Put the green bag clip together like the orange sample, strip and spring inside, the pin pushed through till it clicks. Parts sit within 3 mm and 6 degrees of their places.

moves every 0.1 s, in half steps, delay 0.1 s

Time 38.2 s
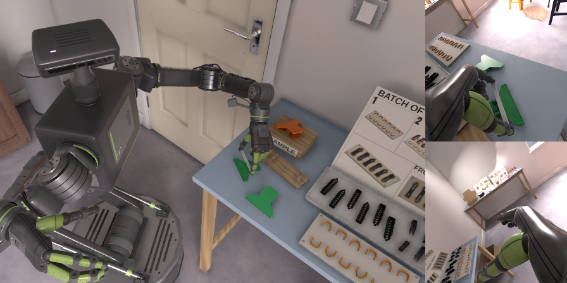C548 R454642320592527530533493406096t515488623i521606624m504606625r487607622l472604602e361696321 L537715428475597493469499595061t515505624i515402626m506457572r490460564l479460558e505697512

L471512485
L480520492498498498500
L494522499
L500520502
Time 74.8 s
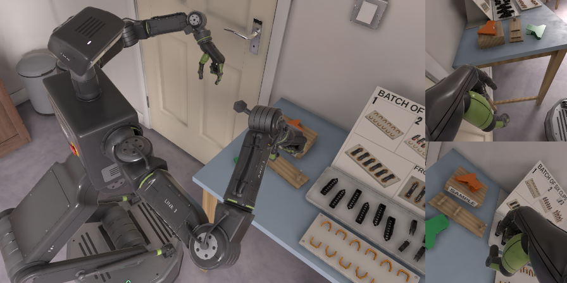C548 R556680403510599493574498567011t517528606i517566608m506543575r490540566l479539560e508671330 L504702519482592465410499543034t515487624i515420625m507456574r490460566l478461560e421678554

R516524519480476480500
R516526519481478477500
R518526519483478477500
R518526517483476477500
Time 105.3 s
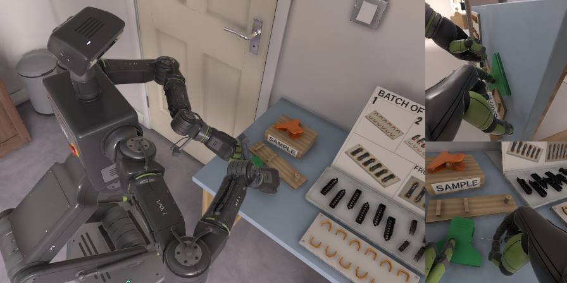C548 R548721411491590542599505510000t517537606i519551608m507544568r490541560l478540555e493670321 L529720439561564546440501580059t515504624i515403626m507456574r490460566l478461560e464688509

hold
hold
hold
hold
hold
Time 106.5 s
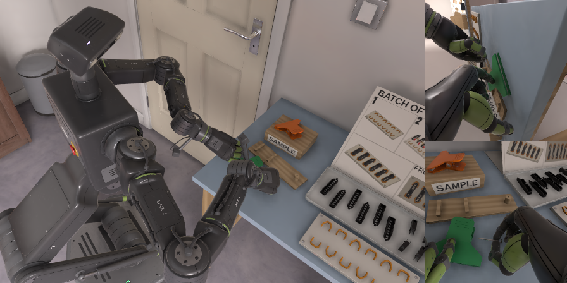C548 R548721411491590542599505510000t517537606i519551608m507544568r490541560l478540555e493670321 L529720439561564546440501580059t515504624i515403625m507456574r490460566l478461560e464688509

hold
hold
hold
hold
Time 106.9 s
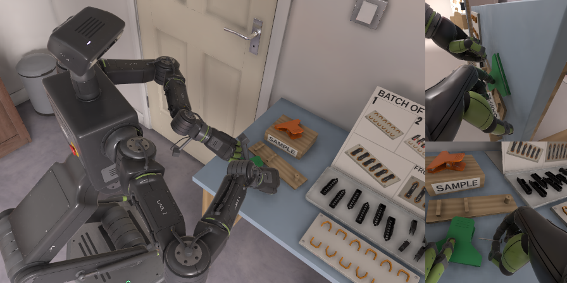C548 R548721412491590542599505510000t517537606i519551608m507544568r490541560l478540555e493670321 L529720439561564546440501580059t515504624i514403626m507456574r490460566l478461560e464688509

Li501501500
hold
hold
hold
Li502501500
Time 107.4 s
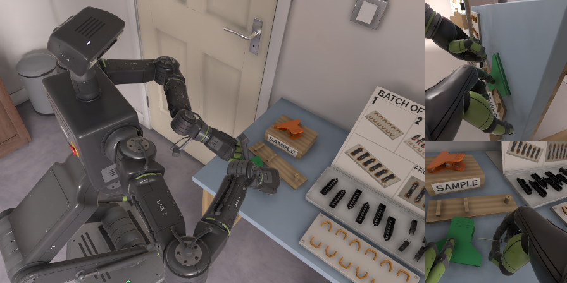C548 R548721411491590542599505510000t517537606i519551608m507544568r490541560l478540555e493670321 L529720439561564546440501580059t515504624i515403626m507456574r490460566l478461560e464688509

hold
hold
Li501500500
hold
hold
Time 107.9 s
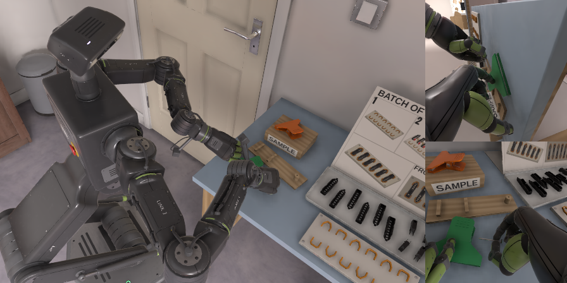C548 R548721412491590542599505510000t517537606i519551608m507544568r490541560l478540555e493670321 L529720439561564546440501580059t515504624i515403625m507456574r490460566l478461560e464688509

hold
Li501500501
hold
R500504500502500502500
R500510500506500501500
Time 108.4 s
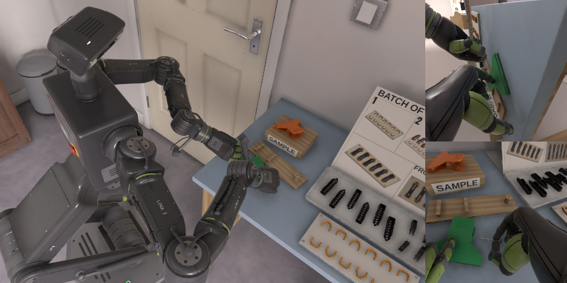C548 R548722412491590542599505510000t517537606i519551608m507544568r490541560l478540555e493670321 L529720439561564546440501580059t515504624i515403626m507456574r490460566l478461560e464688509

R500512502508498500500
R499512504506498501500
R498510509504500501500
R498504511 Li501501499
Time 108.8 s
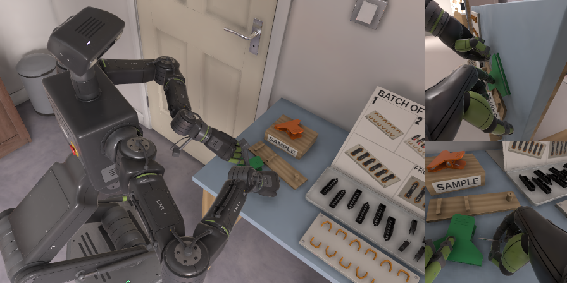C548 R548725412490588546599505512000t517537606i519551608m507544568r490541560l478540555e492669320 L529720439561564546440501580059t515504624i515403626m507456574r490460566l478461560e464688509

R496500511
R496500509
hold
R498498502
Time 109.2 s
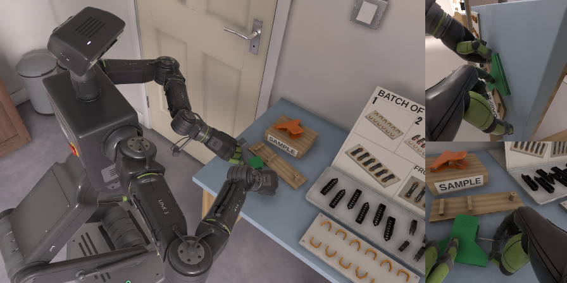C548 R547725414490588547599505511000t517537606i519551608m507544568r490541560l478540555e494670321 L529720439561564546440501580059t515504624i515403625m507456574r490460566l478461560e464688509

hold
hold
Li501501501
hold
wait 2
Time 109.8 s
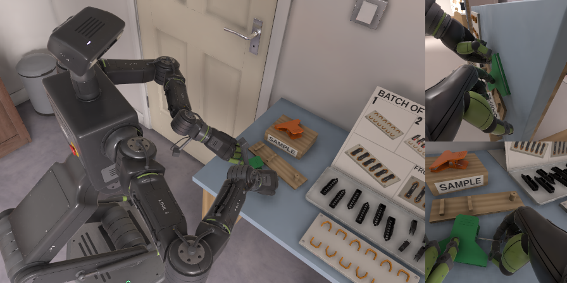C548 R547725414490588547599505511000t517537606i519551608m507544568r490541560l478540555e494670321 L529720439561564546440501580059t515504624i515403625m507456574r490460566l478461560e464688509

hold
hold
hold
Li501500500
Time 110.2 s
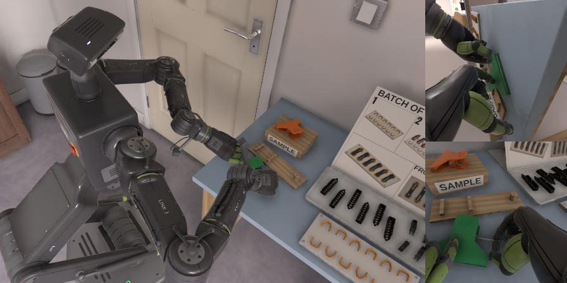C548 R547725414490588547599505511000t517537606i519551608m507544568r490541560l478540555e494670321 L529720439561564546440501580059t515504624i515403625m507456574r490460566l478461560e464688509

hold
hold
hold
hold
hold
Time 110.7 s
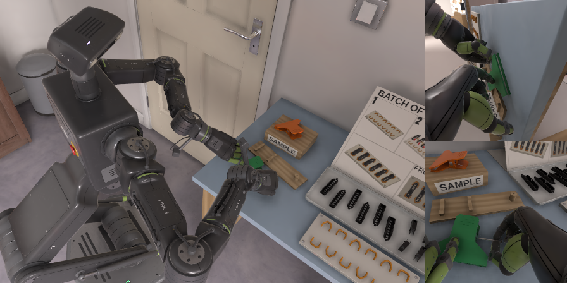C548 R547725414490588547599505511000t517537606i519551608m507544568r490541560l478540555e494670321 L529720439561564546440501580059t515504624i515403625m507456574r490460566l478461560e464688509

hold
hold
hold
Li501500501
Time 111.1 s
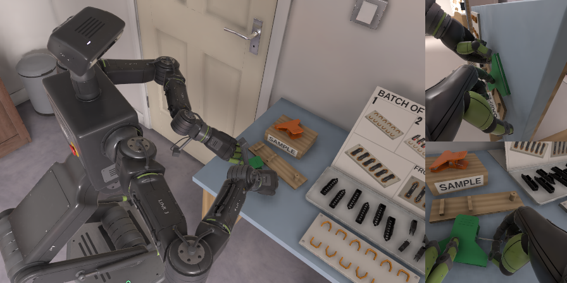C548 R547725414490588547599505511000t517537606i519551608m507544568r490541560l478540555e494670321 L529720439561564546440501580059t515504624i515403625m507456574r490460566l478461560e464688509

hold
hold
hold
hold
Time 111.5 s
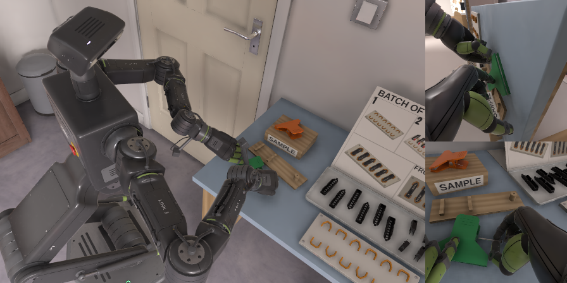C548 R547725414490588547599505511000t517537606i519551608m507544568r490541560l478540555e494670321 L529720439561564546440501580059t515504624i515402626m507456574r490460566l478461560e464688509

hold
R499498504 Li501501499
R497498507
R498498509
R498498509
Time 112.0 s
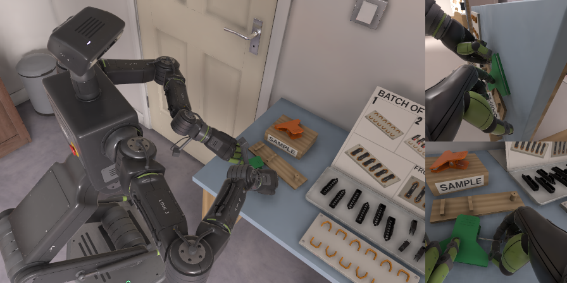C548 R547725414490588547599505511000t517537606i519551608m507544568r490541560l478540555e494670321 L529720439561564546440501580059t515504624i515403625m507456574r490460566l478461560e464688509

R496498509
R495498507
hold
hold
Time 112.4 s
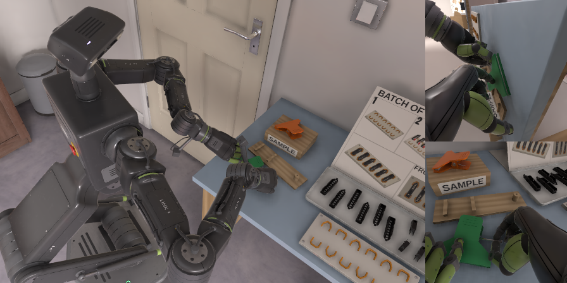C548 R547725416490588547599505511000t517537606i519551608m507544568r490541560l478540555e495670322 L529720439561564546440501580059t515504624i515403625m507456574r490460566l478461560e464688509

hold
hold
hold
Li501499501
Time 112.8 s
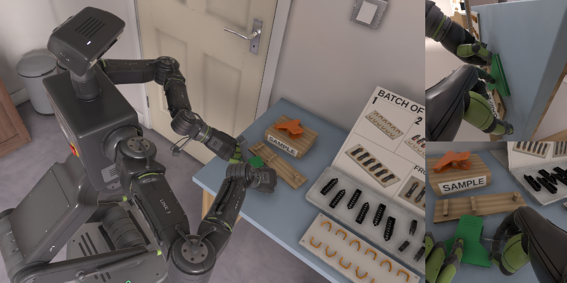C548 R547725416490588547599505511000t517537606i519551608m507544568r490541560l478540555e495670322 L529720439561564546440501580059t515504624i515403625m507456574r490460566l478461560e464688509

hold
hold
hold
hold
hold
